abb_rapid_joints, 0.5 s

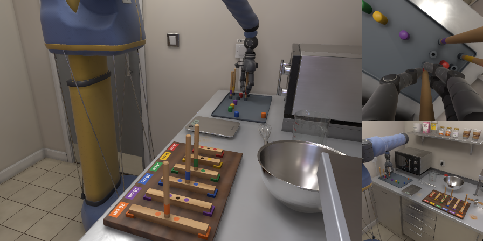R joints 91 -5 -118 75 -64 7 57, 767 205 73, 1 -2 -100, -42 91 -2, 0, tips 0 -11 176, 15 11 178, -15 8 177. Torso joints 906. Base. Camera 809 -1371 498, -25 89 -38, 96 27 0
MoveAbsJ [90.8,-5.1,-118.1,74.9,-63.8,6.8,56.9], vmax, fine, tool0;
g_MoveTo 0.0;
Set_thumb [0.0,-10.6,176.1];
Set_index [15.2,10.8,177.9];
Set_middle [-15.2,7.8,176.8];
Set_torso [905.5];
Set_base [0.0,0.0,0.0];

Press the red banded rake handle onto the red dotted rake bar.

MoveAbsJ [96.2,1.9,-115.8,85.2,-66.0,7.3,58.9], vmax, fine, tool0;
Set_thumb [0.0,-4.2,173.3];
Set_index [15.2,4.8,175.1];
Set_middle [-15.2,4.9,175.2];
Set_torso [912.6];
